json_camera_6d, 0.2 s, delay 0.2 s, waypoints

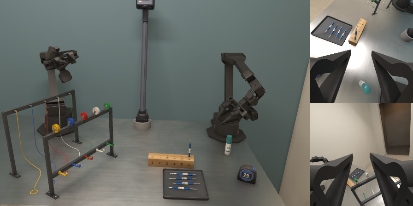R -346 -166 1104, 67 25 -70, -72 44 -53, 33. L 291 78 1175, -73 66 18, -23 -49 84, 40. Camera 671, 3 -94 -34
{"right": {"position": [-0.346, -0.166, 1.104], "rotation": [-0.179, -0.861, -0.477, -0.725, 0.443, -0.528], "gripper": 0.033}, "left": {"position": [0.291, 0.078, 1.175], "rotation": [-0.637, -0.578, -0.511, -0.233, -0.487, 0.842], "gripper": 0.040}}

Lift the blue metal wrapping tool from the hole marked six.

{"right": {"position": [-0.291, -0.159, 1.101], "rotation": [-0.143, -0.885, -0.443, -0.705, 0.405, -0.582], "gripper": 0.033}, "left": {"position": [0.278, 0.093, 1.166], "rotation": [-0.655, -0.619, -0.434, -0.121, -0.480, 0.869], "gripper": 0.040}}
